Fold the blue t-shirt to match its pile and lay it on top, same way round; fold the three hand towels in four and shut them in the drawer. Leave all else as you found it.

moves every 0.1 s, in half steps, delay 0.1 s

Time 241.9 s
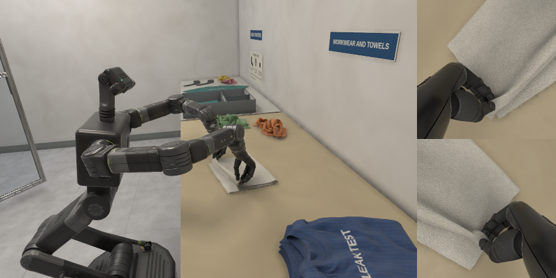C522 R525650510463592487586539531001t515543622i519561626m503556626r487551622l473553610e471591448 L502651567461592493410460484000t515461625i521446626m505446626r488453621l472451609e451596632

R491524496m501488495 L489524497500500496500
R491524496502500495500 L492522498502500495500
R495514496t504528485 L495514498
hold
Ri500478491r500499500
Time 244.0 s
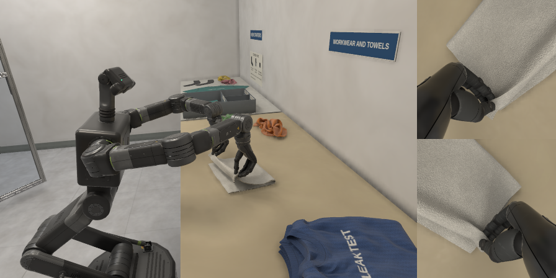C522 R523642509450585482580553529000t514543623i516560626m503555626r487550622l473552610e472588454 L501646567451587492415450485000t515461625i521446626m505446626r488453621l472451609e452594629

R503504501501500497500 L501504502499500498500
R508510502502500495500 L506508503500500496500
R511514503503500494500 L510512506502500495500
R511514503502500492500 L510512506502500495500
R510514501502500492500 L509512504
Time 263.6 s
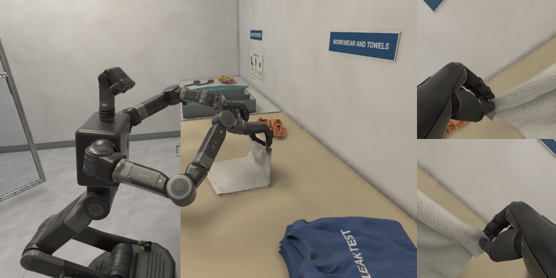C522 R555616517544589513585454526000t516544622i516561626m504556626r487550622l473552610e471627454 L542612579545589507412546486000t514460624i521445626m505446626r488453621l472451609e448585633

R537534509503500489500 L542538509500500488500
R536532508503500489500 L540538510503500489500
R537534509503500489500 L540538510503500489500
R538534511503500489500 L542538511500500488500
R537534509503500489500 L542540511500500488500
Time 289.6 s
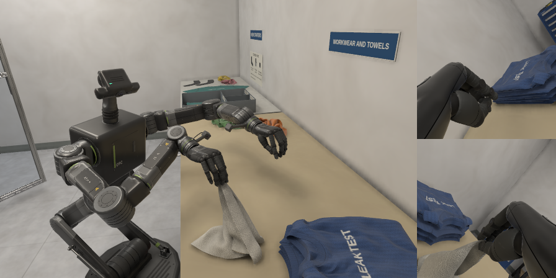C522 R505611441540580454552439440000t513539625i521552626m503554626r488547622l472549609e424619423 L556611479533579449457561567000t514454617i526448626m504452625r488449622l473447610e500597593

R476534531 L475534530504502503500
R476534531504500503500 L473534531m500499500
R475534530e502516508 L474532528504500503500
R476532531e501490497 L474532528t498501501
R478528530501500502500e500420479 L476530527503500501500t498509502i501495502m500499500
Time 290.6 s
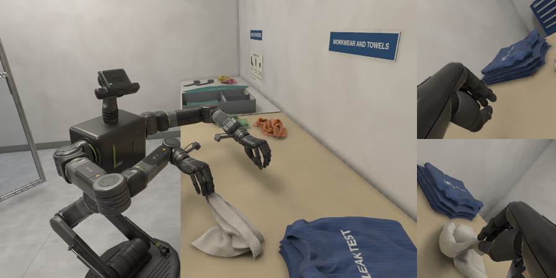C522 R494630456537582457554443438000t513539625i521551626m503553626r488547622l472549609e426601423 L544630494531583453455556569001t510467621i522451625m504449625r488449622l473447610e495606610

R475532530504500503500e514458522 L475534530504500503500
R473534531e518464524 L475534530504500503500t502501501i500498501m500501500
R473536531502500504500e521468530 L472536529504500503500t503487496i499505498m501505498
R476534531504500503500e521474530 L475534530t504475490i498512494m501508496
R476530531504500503500e520476532 L475532530503500501500t505471486i498515492m501508495
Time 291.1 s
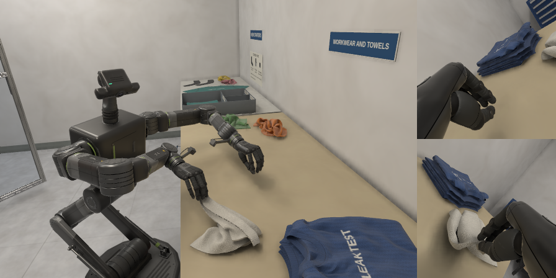C522 R488639464536584459555445437000t513539625i521551626m503553626r488547622l472549609e430592429 L539639502529584455454554571000t513462621i521454624m504452624r488449622l473447610e491610618

R475534530504500503500e521488530 L475534530504500503500t504481492i498510495m500505497
R474532528502502504500e521488530 L474530528t502492497i498504498m500503499
R474536528502502504500e523492533 L474536528504500503500t502501501i500501500m500501500
R476532531502500504500e523490538 L475534530t501508502i501497501m500498501
R476534531504500503500e522492540 L475534530503500501500
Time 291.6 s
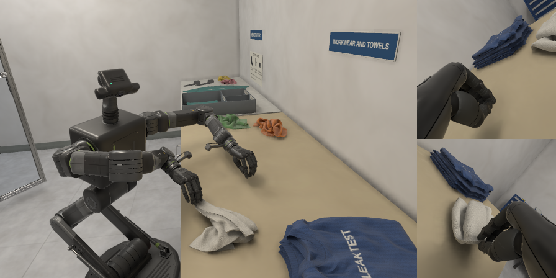C522 R482648472534585461556448435000t513539625i521551626m503553626r488547622l472549609e436589438 L533648510528586457453552572000t513459621i521453625m504452625r488449622l473447610e487613625

R475534530504500503500e521496539 L475534530504500503500m500499500
R481522520e514498526 L483520519t501499500i500499500m501501499
L489510508t502485495i500505498m501504498
Lt504473488i499511494m501507496
Lt504478490i498509495
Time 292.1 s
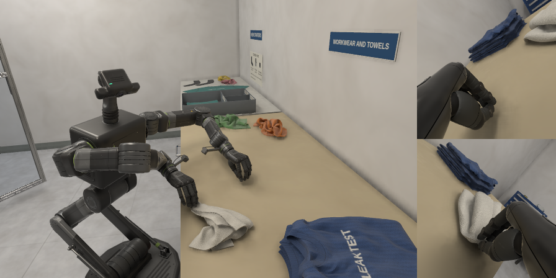C522 R478654477533586462557450435000t513539625i521551626m503553626r488547622l472549609e439588443 L529654515527587458453550573000t512461621i521456624m504452624r488449622l473447610e484615628

Lt503489496i500505498m500503499
R504490498500498500500 L497492504t503495498i501502499m500501499r500499500l499498500
R513468491499492498500 L499476514500498500500t501508501i501490502m499489501r499488501l498489502
R523448483498488496500 L497462524501496502500t500525503i501471504m499476502r499477501l498477501
R525438479498486496500 L496454530504494503500t501530503i503464503m500468502r500475500l500472499
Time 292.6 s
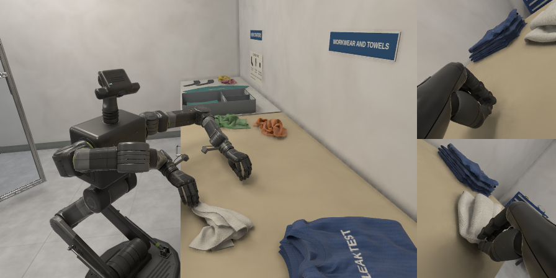C522 R480650476535586463558449437000t513539625i521551626m503553626r488547622l472549609e436584441 L529651517527587459452550572000t512462621i522452625m504446625r487442622l471440611e483612630

R528438480498484496500e464448472 L497456531504494503500t500524502i501470500m501477500r501484499
R528438480498484496500e463448475 L498456530504494503500t501512500i499484497m501488499r501490499l502489498
R528438480498486496500 L498458530504494503500t501504500r500493499
R528438480498486496500 L498456530503494501500i498498499
R527438478498484496500 L498456530503494501500t501500501r500498500
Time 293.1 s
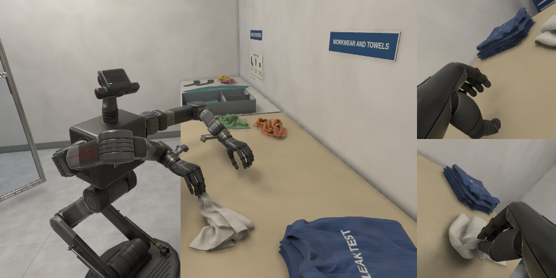C522 R488635471541585466565447446000t513539625i521551626m503553626r488547622l472549609e427573433 L529641525527589463447546571059t514490623i522416626m504417626r488418622l473415609e478607636

R525440479498484496500t506536481e459468475 L498456530504492503500
R527440478498486496500 L498454530504492503500t501499501i499501500
R528440480498486496500 L498454529503494501500
R528440480498486496500 L498458529503494501500
R526438481498484496500e462480480 L498456529504494503500
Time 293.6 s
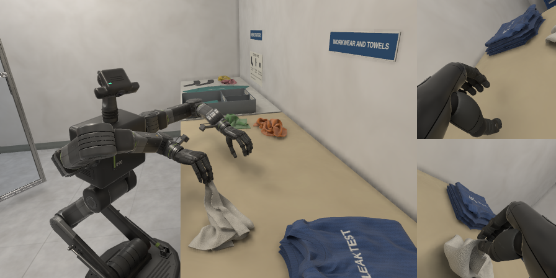C522 R496620466547583470570444456000t514539625i521552626m503553626r488547622l472549609e417566427 L529630533528590466442544569057t515490625i521417626m504417626r488417622l473415609e474604640

R523436483498484496500e460478481 L498458530504494503500
R512432493499482494500e462480484 L500460537501494502500
R505430504499482494500e465482485 L499464539500494500500
R500426509499482494500e464480488 L499466539500494500500
R499428507499482494500e466486489 L498468538500494500500
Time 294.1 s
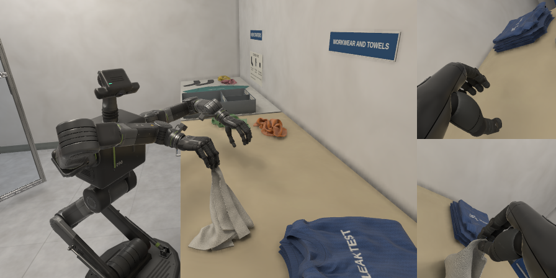C522 R501604465554581476574441467000t514539625i521552626m503553626r488547622l472549609e407561423 L529621542529591469438542566057t515490625i521417626m504417626r488417622l473415609e468603644

R501428506500482491500e465488487 L499468539500494500500
R501428506500480491500e467488490 L499466539500494500500
R499428507499480494500 L499466539500494500500
R499426507499482494500 L499466539500494500500
R501428506499482494500 L499468539502494499500
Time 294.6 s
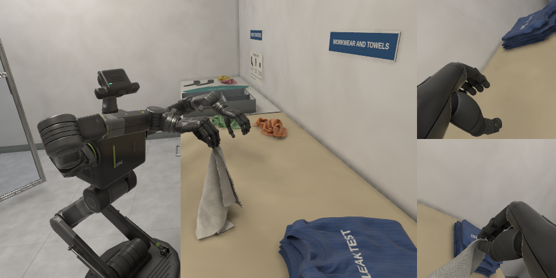C522 R502586467562577485575436480000t514539625i521552626m503553626r488547622l472549609e399558420 L530613553530591470434542562057t515490625i521417626m504417626r488417622l473415609e462603648

R502428508499482494500e475488496 L501468538502494499500
R501430506499482494500e478488498 L500468537500494500500
R499426507498482492500e479488500 L498466538500494500500
R499428507498480492500e484492500 L499466539500494500500
R501428506499480494500e488492502 L499468539500494500500
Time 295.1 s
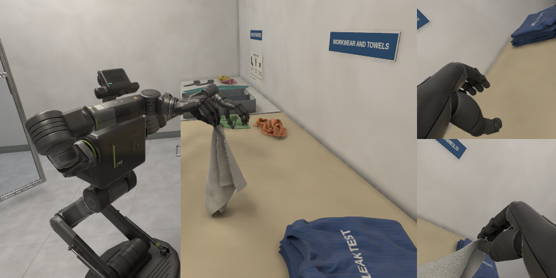C522 R503568470568573494573432493000t514539624i521552626m503553626r488547622l472549609e394555420 L530605563532591472431542559057t515490625i521417626m504417626r488417622l473415609e458603651

R501428506501482493500e490490503 L499466539500494500500
R500438504501484493500 L497472531500494500500
R497462504 L498482517
R497488499 L498492505
hold
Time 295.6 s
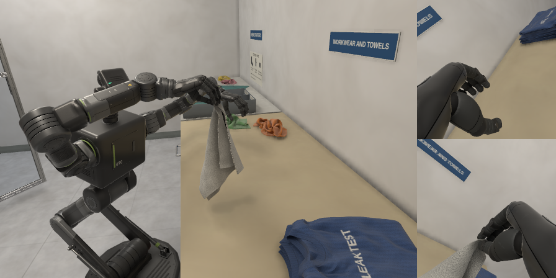C522 R504554471571571502571429502000t514539624i521552626m503553626r488547622l472549609e392554421 L530600571533591473429542556057t515490625i521417626m504417626r488417622l473415609e456603652

hold
hold
hold
hold
R496500497 L496498497
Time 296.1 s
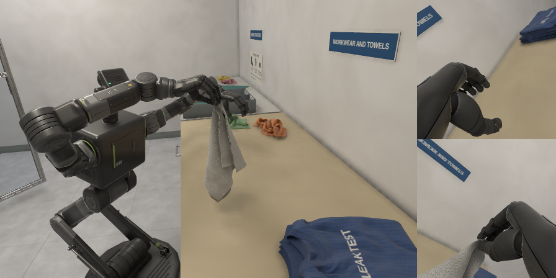C522 R504554471571570502570429502000t514539624i521552626m503553626r488547622l472549609e392554420 L530599571533591473429542556057t515490625i521417626m504417626r488417622l473415609e456603652

hold
L496498497
hold
hold
hold
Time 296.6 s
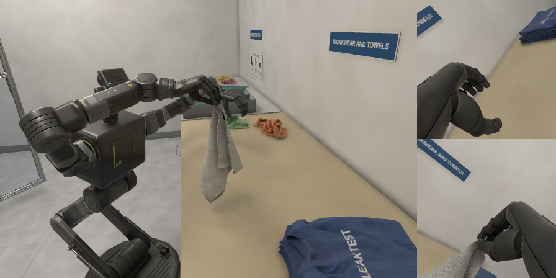C522 R504555471571570502570429502000t514539624i521552626m503553626r488547622l472549609e392554420 L530600570533591473429542556057t515490625i521417626m504417626r488417622l473415609e456603652

hold
hold
hold
hold
hold
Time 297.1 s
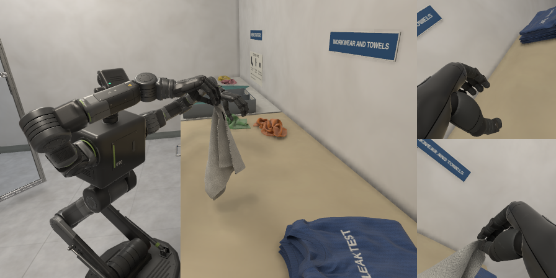C522 R504555471571570502570429502000t514539624i521552626m503553626r488547622l472549609e392554420 L530600570533591473429542556057t515490625i521417626m504417626r488417622l473415609e456603652

hold
hold
hold
hold
hold
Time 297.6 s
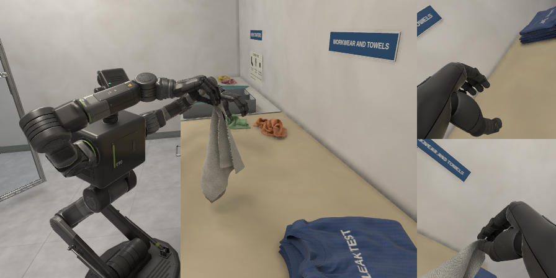C522 R504555471571570502570429502000t514539624i521552626m503553626r488547622l472549609e392554420 L530600570533591473429542556057t515490625i521417626m504417626r488417622l473415609e456603652

hold
hold
hold
hold
hold
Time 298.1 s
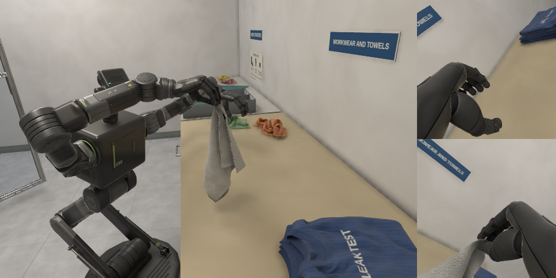C522 R504555471571570502570429502000t514539624i521552626m503553626r488547622l472549609e392554420 L530600570533591473429542556057t515490625i521417626m504417626r488417622l473415609e456603652

hold
hold
hold
hold
hold
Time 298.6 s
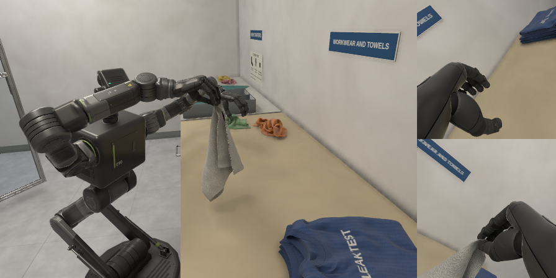C522 R504555471571570502570429502000t514539624i521552626m503553626r488547622l472549609e392554420 L530600570533591473429542556057t515490625i521417626m504417626r488417622l473415609e456603652

hold
hold
hold
hold
hold
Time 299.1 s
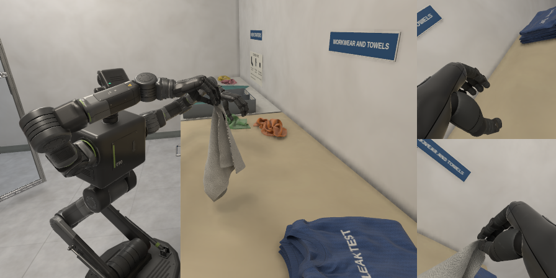C522 R504555471571570502570429502000t514539624i521552626m503553626r488547622l472549609e392554420 L530600570533591473429542556057t515490625i521417626m504417626r488417622l473415609e456603652

hold
hold
hold
hold
hold
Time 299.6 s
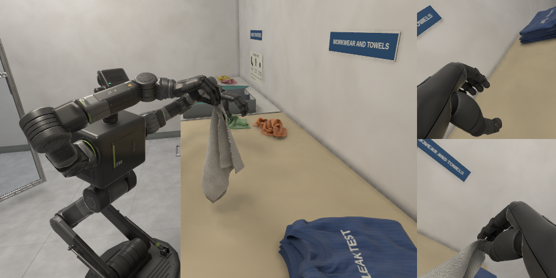C522 R504555471571570502570429502000t514539624i521552626m503553626r488547622l472549609e392554420 L530600570533591473429542556057t515490625i521417626m504417626r488417622l473415609e456603652

hold
hold
hold
B500500501
B499500508
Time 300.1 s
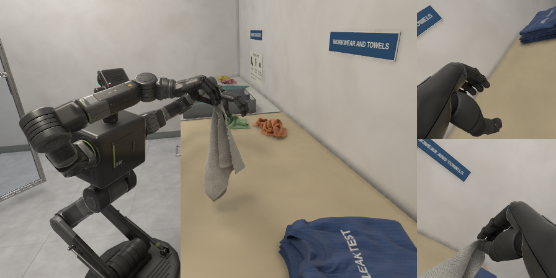C522 R504555471571570502570429502000t514539624i521552626m503553626r488547622l472549609e392554420 L530600570533591473429542556057t515490625i521417626m504417626r488417622l473415609e456603652

B499500520
R496496500 B498499535
B497499548
B496498559
B495498567
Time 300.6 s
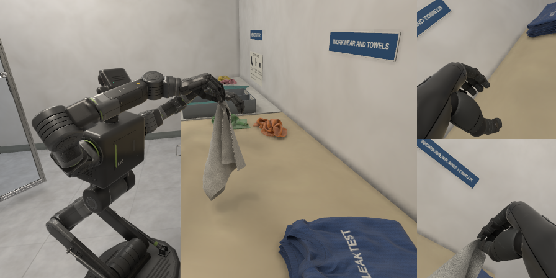C522 R510555485570571510570429510000t514539624i521552626m503553626r488547622l472549609e406554423 L525600587536591477423542548057t515490625i521417626m504417626r488417622l473415609e439603661

B495498574
B495499578
B495498579
B495498579
B495498574
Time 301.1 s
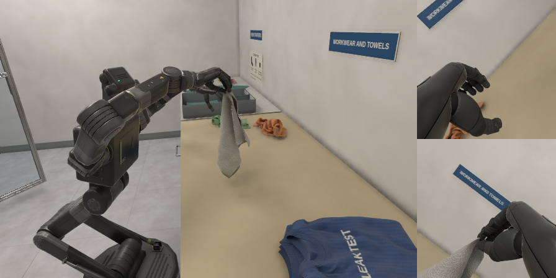C522 R516555523565571528565429528000t514539624i521552626m503553626r488547622l472549609e433554435 L503600624540591487413542525057t515490625i521417626m504417626r488417622l473415609e400603673

R495496496500500500500 B496499567
B496499558
B497499547
B498499535
B499499520
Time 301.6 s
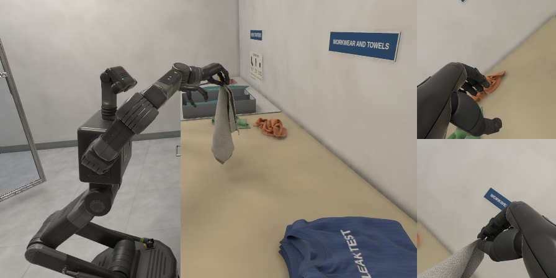C522 R513554552557571541557429541000t514539624i521552626m503552625r488547622l472549609e450554448 L480600649542591496410542507057t515490625i521417626m504417626r488417622l473415609e371603675

hold
hold
hold
hold
hold
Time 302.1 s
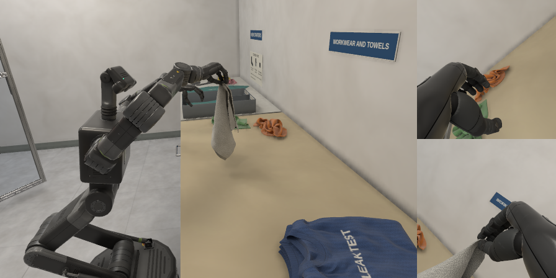C522 R513555555556571543556429543000t514539624i521552626m503552625r488547622l472549609e451554448 L477600651542591497410542505057t515490625i521417626m504417626r488417622l473415609e370603675

hold
hold
hold
hold
hold
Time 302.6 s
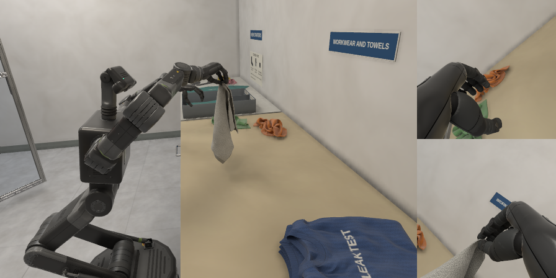C522 R513555555556571543556429543000t514539624i521552626m503552625r488547622l472549609e451554448 L477600651542591497410542505057t515490625i521417626m504417626r488417622l473415609e370603675

hold
hold
hold
hold
hold
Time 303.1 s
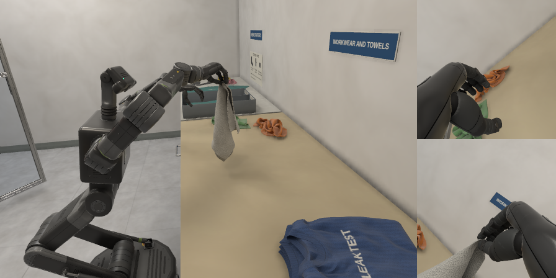C522 R513555555556571543556429543000t514539624i521552626m503552625r488547622l472549609e451554448 L477600651542591497410542505057t515490625i521417626m504417626r488417622l473415609e370603675

hold
hold
hold
hold
hold
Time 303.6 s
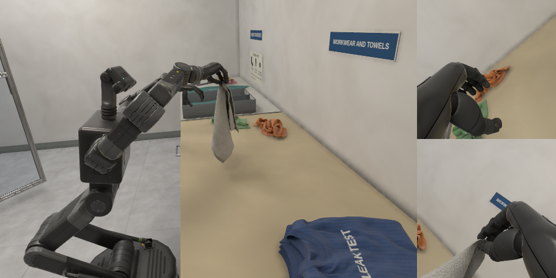C522 R513555555556571543556429543000t514539624i521552626m503552625r488547622l472549609e451554448 L477600651542591497410542505057t515490625i521417626m504417626r488417622l473415609e370603675

hold
hold
hold
hold
hold
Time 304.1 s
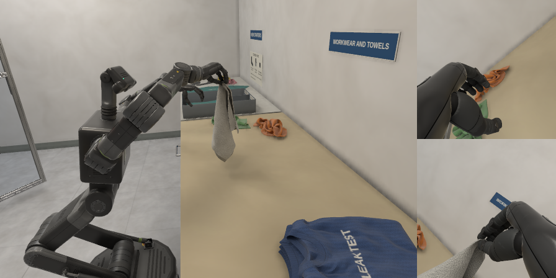C522 R513555555556571543556429543000t514539624i521552626m503552625r488547622l472549609e451554448 L477600651542591497410542505057t515490625i521417626m504417626r488417622l473415609e370603675

hold
hold
hold
hold
hold
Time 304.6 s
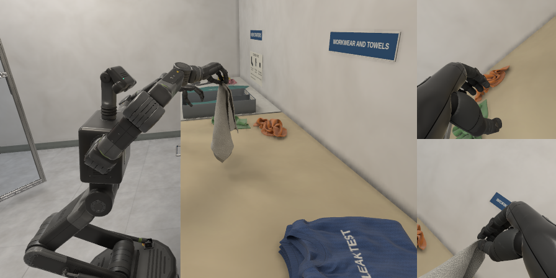C522 R513555555556571543556429543000t514539624i521552626m503552625r488547622l472549609e451554448 L477600651542591497410542505057t515490625i521417626m504417626r488417622l473415609e370603675

hold
hold
hold
hold
hold
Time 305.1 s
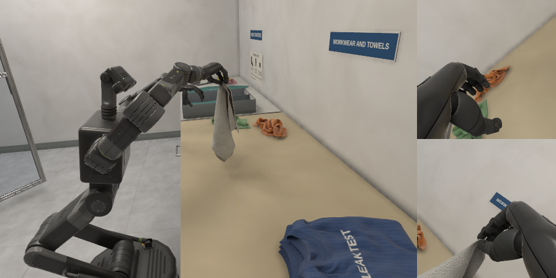C522 R513555555556571543556429543000t514539624i521552626m503552625r488547622l472549609e451554448 L477600651542591497410542505057t515490625i521417626m504417626r488417622l473415609e370603675

hold
hold
hold
hold
hold
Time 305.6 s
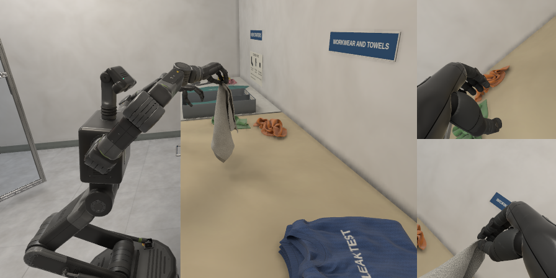C522 R513555555556571543556429543000t514539624i521552626m503552625r488547622l472549609e451554448 L477600651542591497410542505057t515490625i521417626m504417626r488417622l473415609e370603675

R513496516502496499500 L500498500501502502500
R527494533502494499500 L501500502
R538496545502492499500 L502502504499504503500
R537494546501492497500 L502502504500504504500
R536494544503492496500 L502498504502504504500
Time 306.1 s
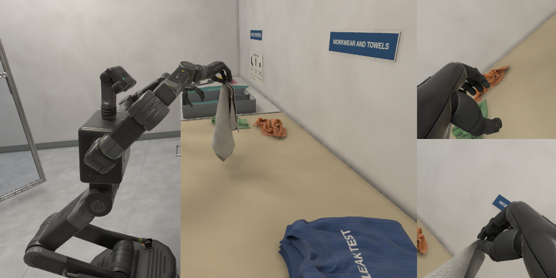C522 R519554562555570545554429544000t515539624i521552626m503552625r488547622l472549609e456555456 L478600652541591496409541506057t515490625i521417626m504417626r488417622l473415609e370603675

R535492543503492496500e521504546 L501498502502504504500
R536494542504490498500e520504548 L501498502
R537494543502490499500 L502500504501504502500
R537494543501492497500 L502500504500504504500
R536494544503492496500 L502502504500504504500
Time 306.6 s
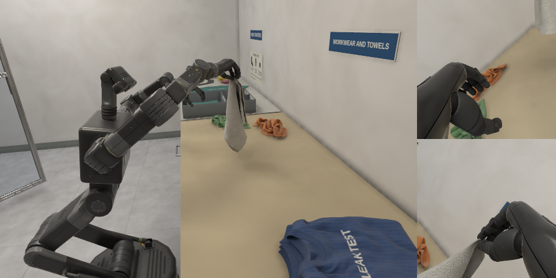C522 R529553574552569550550428548000t515539624i521552626m503552625r488547622l472549609e461556469 L479601653538592496408538510057t515490625i521417626m504417626r488417622l473415609e372603675

R535492543504492498500 L500500504
R535494543504492498500 L500500504501502502500
R536492544503492496500 L501500502502504504500
R533496539501492497500 L503500501500504504500
R514506513500494500500e509514525 L504502498500502504500
